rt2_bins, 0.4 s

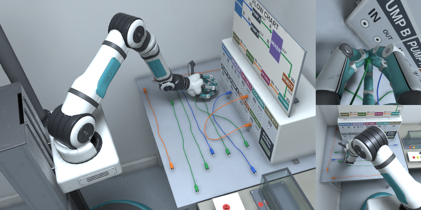R 685 279 53, 88 -4 -47, -8 -99 -7, 7, tips 0 -12 143, 11 -4 143, 6 9 142, -6 9 143, -11 -4 143. Camera 163 -771 1170, 16 68 -72, 94 -33 -10

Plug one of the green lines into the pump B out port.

0 141 126 127 160 91 105 255 128 128 128 128 128 128 128 128 128 128 128 128 128 128 128
